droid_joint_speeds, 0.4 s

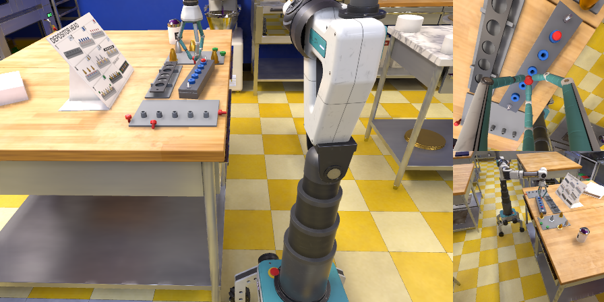R joints 46 100 -45 78 -83 91 -8, 367 -671 1012, 0 0 -100, -99 17 0, 16, tips 0 -14 199, 13 7 199, -11 7 199. Torso joints 361. Base. Camera 280 666 1438, -2 -83 -56, -100 4 -2

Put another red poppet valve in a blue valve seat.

[-0.06, 0.00, -0.13, -0.26, 0.07, -0.14, -0.28, 1.00, 0.000, 0.000, 0.000, 0.000, 0.000, 0.000, 0.000, 0.000, 0.000, 0.000, 0.000, 0.000, 0.000]
